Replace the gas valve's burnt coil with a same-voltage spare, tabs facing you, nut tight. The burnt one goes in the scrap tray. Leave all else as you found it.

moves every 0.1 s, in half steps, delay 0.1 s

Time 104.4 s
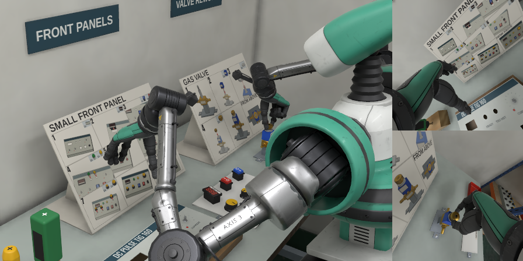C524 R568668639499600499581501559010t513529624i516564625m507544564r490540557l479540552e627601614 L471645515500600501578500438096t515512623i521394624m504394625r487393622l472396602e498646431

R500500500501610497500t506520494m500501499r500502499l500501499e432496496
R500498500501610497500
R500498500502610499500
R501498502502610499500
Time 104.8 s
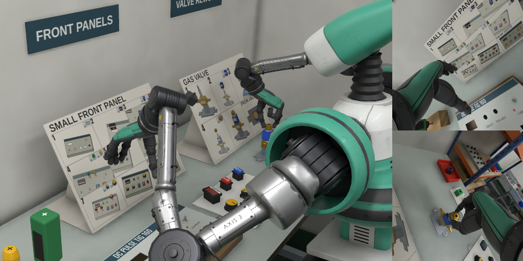C524 R567668639500600499600500495010t514529624i516564625m507545563r490542556l478541551e617601613 L471645515500600501578500438096t515512623i521394624m504394625r487393622l472396602e498646431

R501498502500610500500
R501500502500610500500e504512502
R501500502500610500500
R501498502500610500500
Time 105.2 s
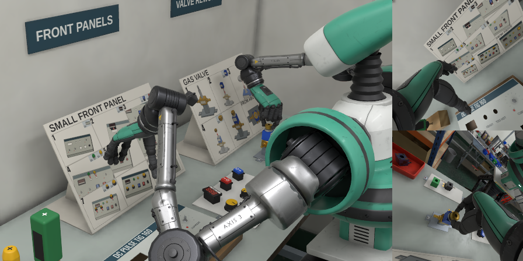C524 R567668639500600499560499420010t515530624i516564625m507545563r490542556l478542551e616605614 L471645515500600501578500438096t515512623i521394624m504394625r487393622l472396602e498646431

R501498502500610500500
R503500501500610500500
R503500501500610500500
R503498501500610500500
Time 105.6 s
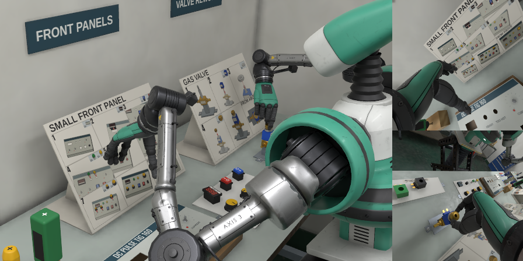C524 R567668639501600499496499400010t515530624i516564625m507545563r490542556l478542551e626606614 L471645515500600501578500438096t515512623i521394624m504394625r487393622l472396602e498646431

R502498499500610500500
R502500499501610502500
R500500500501610502500
R500500500501610502500
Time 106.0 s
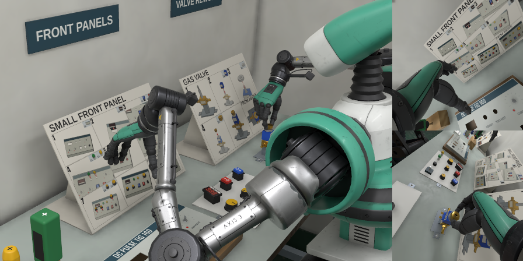C524 R567668640501600499427500431010t515530624i516564625m507545563r490542556l478542551e647607611 L471645515501600501578500438096t515512623i521394624m504394625r487393622l472396602e498646431

R500498500501590502500
R499498498499550503500
hold
hold
